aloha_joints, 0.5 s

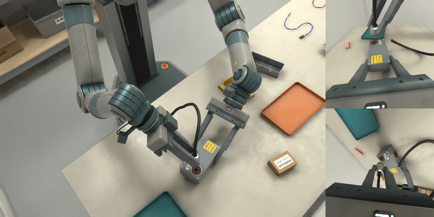R joints 35 25 0 102 -137 97 135, 728 -323 114, 58 30 -76, -74 58 -33, 31. L joints 50 -4 -48 61 -110 53 -44, 715 -251 25, 18 -83 -52, -98 -21 0, 73. Torso joints 677. Camera 915 -524 787, -46 30 -83, 65 76 -8
[0.867, -0.071, -0.830, 1.068, -1.924, 0.917, -0.775, 0.57, 0.611, 0.434, -0.008, 1.786, -2.396, 1.686, 2.362, 0.24, 0.677]

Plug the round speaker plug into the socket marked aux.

[0.866, -0.071, -0.831, 1.069, -1.926, 0.916, -0.774, 0.49, 0.643, 0.357, 0.075, 1.680, -2.437, 1.737, 2.704, 0.16, 0.677]
